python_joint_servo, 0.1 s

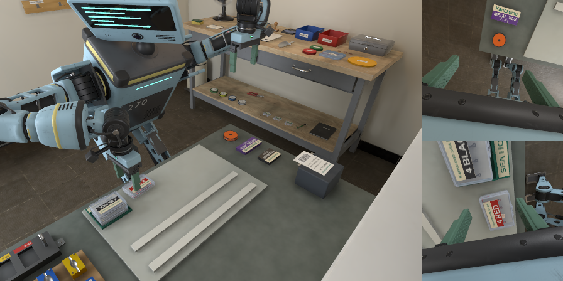R joints 147 67 -111 126 98 -85 145, 416 -301 73, 0 1 -100, -100 -5 0, 77. L joints 154 45 -80 103 121 -114 66, 429 228 317, 0 0 -100, 0 -100 0, 110. Torso joints 316. Base. Camera 1045 -602 687, -56 60 -57, 72 69 2
right.servo_j([2.558, 1.161, -1.939, 2.206, 1.714, -1.479, 2.532])
right.gripper.move(0.077)
left.servo_j([2.686, 0.790, -1.401, 1.793, 2.105, -1.996, 1.156])
left.gripper.move(0.110)
torso.move(0.316)
base.move(0.000, 0.000, 0.000)

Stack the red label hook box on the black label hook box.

right.servo_j([2.547, 1.084, -1.968, 2.244, 1.699, -1.412, 2.617])
left.servo_j([2.687, 0.789, -1.400, 1.793, 2.106, -1.996, 1.157])
